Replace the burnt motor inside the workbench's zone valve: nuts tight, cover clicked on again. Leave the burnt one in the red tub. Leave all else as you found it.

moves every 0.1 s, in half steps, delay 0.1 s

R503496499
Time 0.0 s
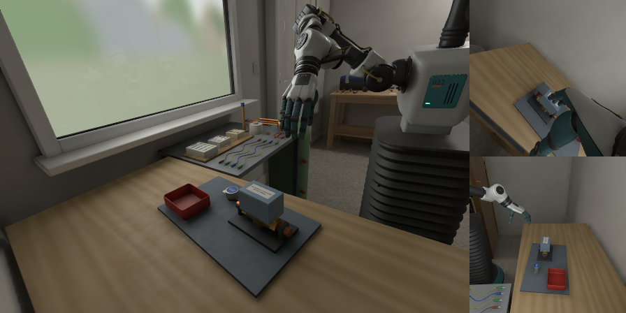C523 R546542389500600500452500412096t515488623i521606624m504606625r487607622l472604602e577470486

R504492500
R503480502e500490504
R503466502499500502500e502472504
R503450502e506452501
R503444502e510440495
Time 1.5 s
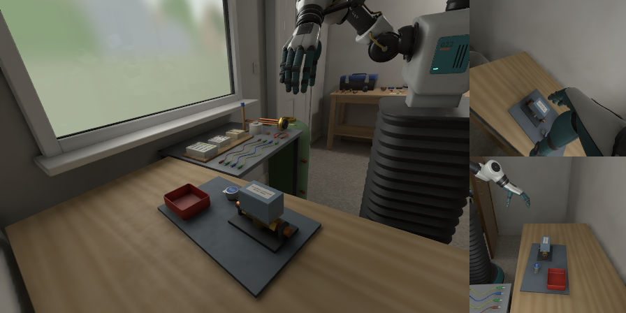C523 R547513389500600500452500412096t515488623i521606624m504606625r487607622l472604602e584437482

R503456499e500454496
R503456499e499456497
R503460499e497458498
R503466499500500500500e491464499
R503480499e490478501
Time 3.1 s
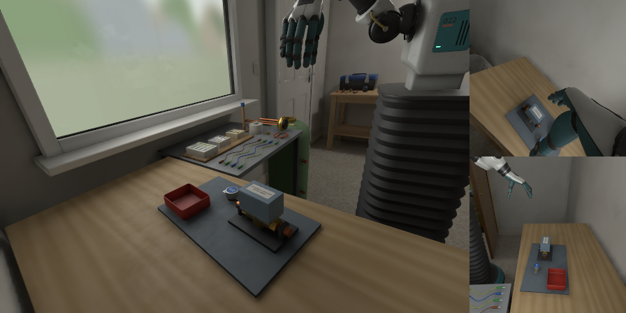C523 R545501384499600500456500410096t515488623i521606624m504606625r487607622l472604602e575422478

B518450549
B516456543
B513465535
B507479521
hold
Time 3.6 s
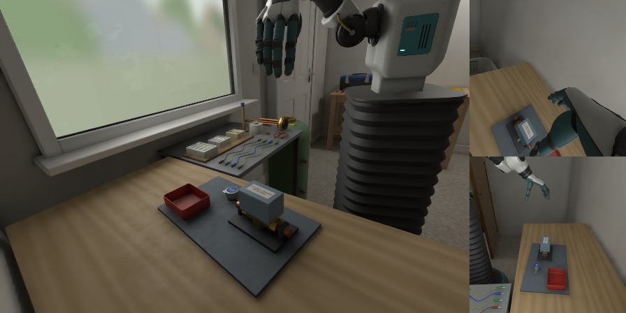C523 R529503364501600500472500404096t515488623i521606624m504606625r487607622l472604602e548420461

hold
hold
hold
hold
hold
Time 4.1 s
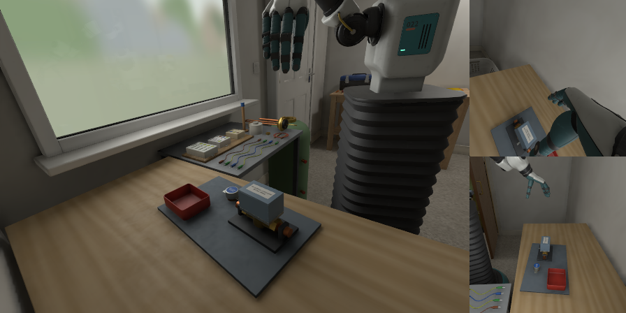C523 R532501364500600500472500404096t515488623i521606624m504606625r487607622l472604602e547421461

hold
hold
hold
hold
hold
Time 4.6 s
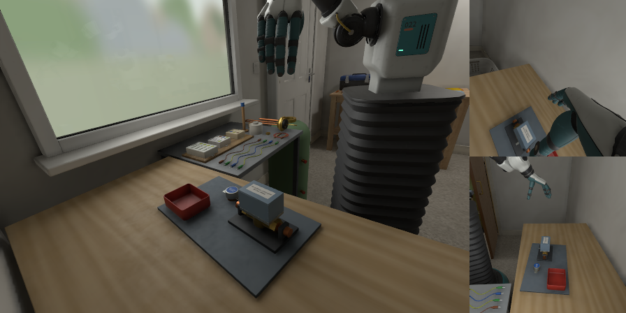C523 R530502363500600500472500404096t515488623i521606624m504606625r487607622l472604602e547421461

hold
Ri501500500r500495501
Rm501500500r500472499l501485506
Ri502500500m502500500r501440477l505454502
Rr502442452l507437477
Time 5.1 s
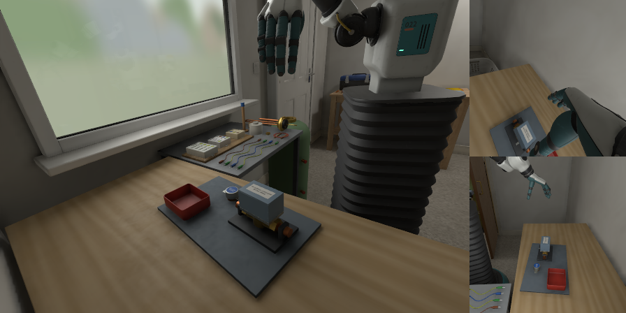C523 R530502364500600500472500404096t515488623i522605624m504606625r487597623l472601604e547421461

Rr505468448l506454454
Rr502494469l504483458
Rr500500490l501500481
Rr500500498l500502495
Rr500500498l501500498
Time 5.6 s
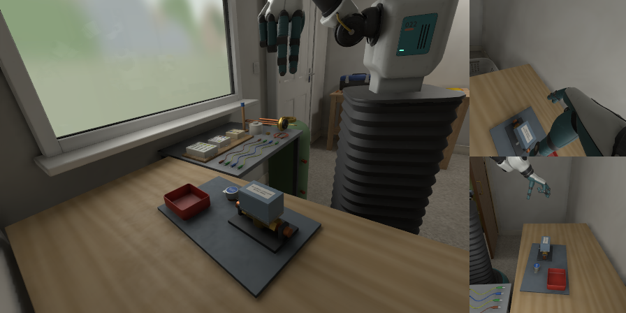C523 R530502364500600500472500404096t515488623i523606624m506606625r490540568l478538562e547421461

R502498501
R499496502r500500499l500500498
R493496503499500502500
R488494504497500501500
R484496507496500502500
R480494506496502502500
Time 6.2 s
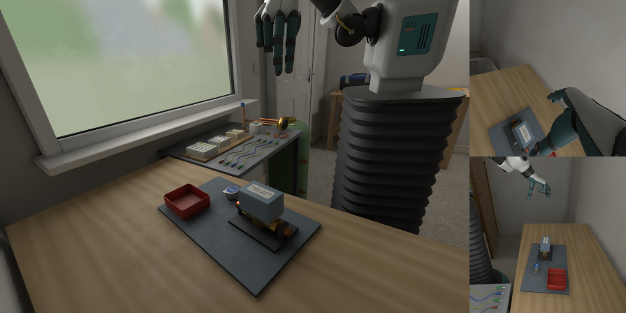C523 R528502364499600498472498404096t515488623i523606624m506606625r490540566l478539559e544424464

R476496509496502502500
R471496508494502501500
R468498511493502503500
R464498513493504503500
R461502514493504503500
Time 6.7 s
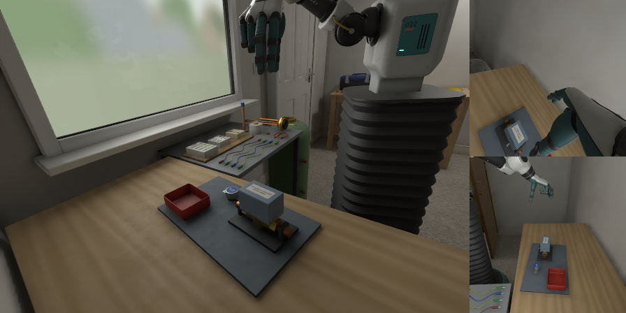C523 R521502366498600494470494405096t515488623i523606624m506606625r490540566l478539559e539431469

R458504514492504505500
R457508513492504505500
R456512515492506505500
R456516515493508503500
R455520517493510503500
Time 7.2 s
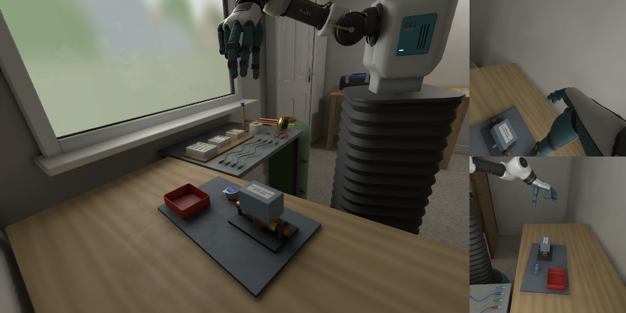C523 R509504369494599488467487407096t515488623i523606624m506606625r490540566l478539559e530446477

R456524515493510503500
R457530513493510503500
R459534513493510503500
R464540513493512503500
R469544509496512502500
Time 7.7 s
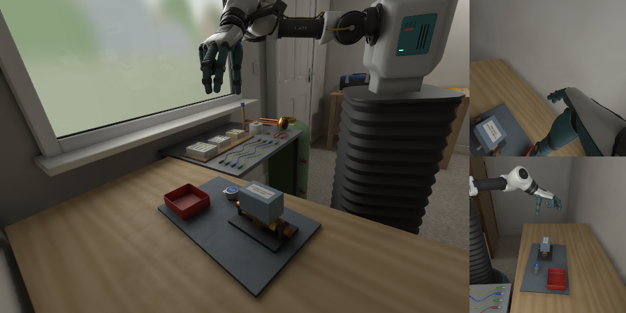C523 R497512373491598483459481411096t515488623i523606624m506606625r490540566l478539559e525469483

R472550507497514501500e505600496
R478552505497514501500e508606491
R487558502497514498500
R491556499498514499500
R498562496500514496500
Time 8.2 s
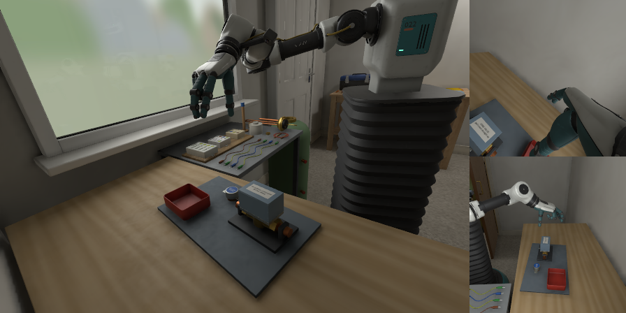C523 R491525374489598481449478417096t515488623i523606624m506606625r490540566l478539559e526497482

R505562491500514496500
R512558488502512497500
R520558487503512495500
R523556486503512495500
R527554484504512493500
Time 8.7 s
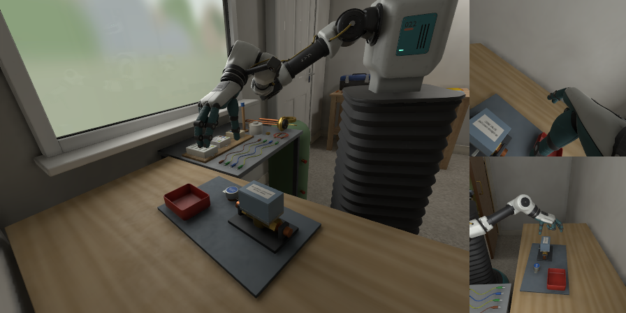C523 R493541372492598483439482423096t515488623i523606624m506606625r490540566l478539559e534521474

R529548483506510494500
R533542481508508495500
R535540482507508497500
R536534480507508497500
R536530480508506495500
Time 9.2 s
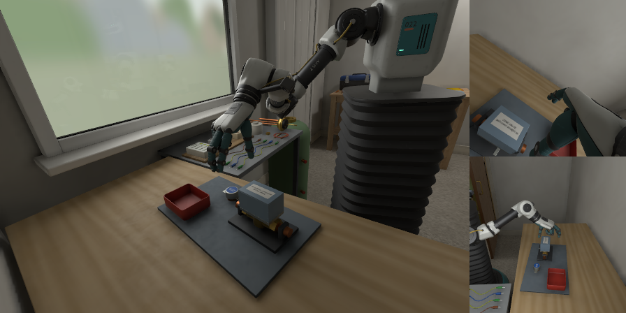C523 R500553368495599489432489428096t515488623i523606624m506606625r490540566l478539559e546537462

R536522480509506496500
R536518484509504496500
R534516486508504498500
R530512486507502497500
R529508487507502497500
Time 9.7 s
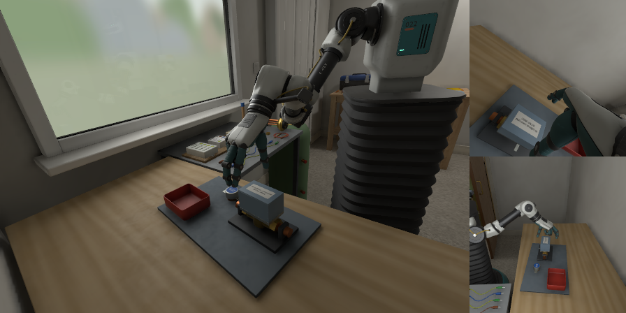C523 R509560363499600497429497430096t515488623i523606624m506606625r490540566l478539559e559545448

R522504490
R520504494503502499500
R515502495503500499500
R511498497503500499500
hold
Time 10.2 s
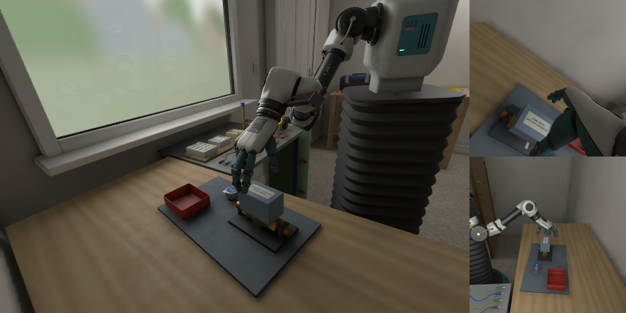C523 R513561361500600500428500431096t515488623i523606624m506606625r490540566l478539559e563547445

hold
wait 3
R503494502
R503492502
hold
hold
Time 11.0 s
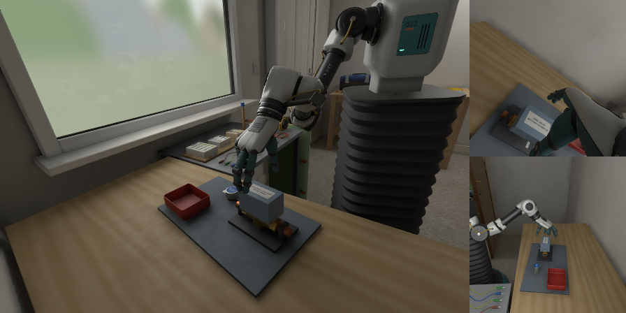C523 R514561361500600500428500431096t515488623i523606624m506606625r490540566l478539559e563547444

hold
R502514501t500508501i500489501m500492500
R499532502t500512501i500486501m500488500
R499550502t500513501i501492500m500488500
R499554502500498500500t500505500i501496500m500495500
R501550503i500499500
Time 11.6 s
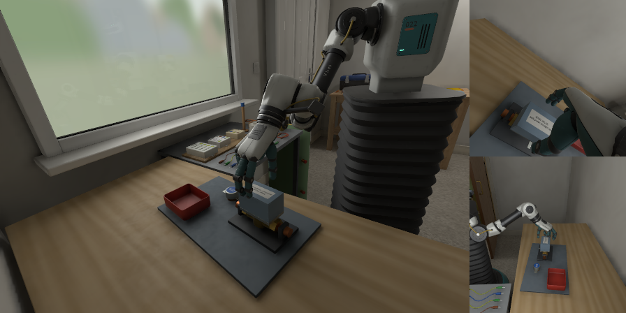C523 R513567361500600500428500431080t515499624i523593625m506595625r490540566l478539559e564548445

R501538503t500509501i500494501m500496500r500500499l501500499
R502526501t500502500i500499500m501500500r500500501l501500500
R504516500t500509500i500496500m500496500r500500499l500500499
R504508500t500497500i500502500m500499500r500500501l500500501
Rt500497500i500502500m500499500
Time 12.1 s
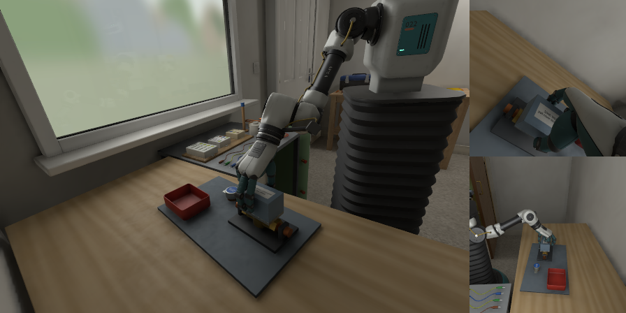C523 R513577362500600500429500430068t515507625i524589626m506591625r490540565l479539559e566550447

Rm500501500
Rt500502500i500497500m500495500
Rm500495500
Ri500496500m500495500
Rt500503500i500497500m500495500
